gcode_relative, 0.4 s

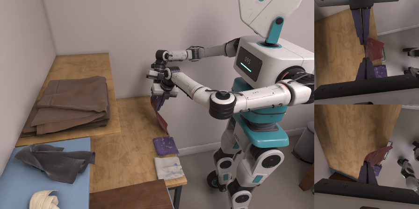R 556 -164 947, 21 39 -90, -95 -14 -28, 3. L 543 -85 945, 21 -28 -94, -97 -14 -18, 3. Base. Camera 656 825 1575, -10 -83 -55, -99 10 3

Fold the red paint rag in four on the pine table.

T1 G91 G1 X29.4 Y3.4 Z-14.2 A0.5 B-1.5 C0.0 S2.5
T2 G91 G1 X29.3 Y3.8 Z-14.5 A0.2 B-1.6 C0.3 S2.9
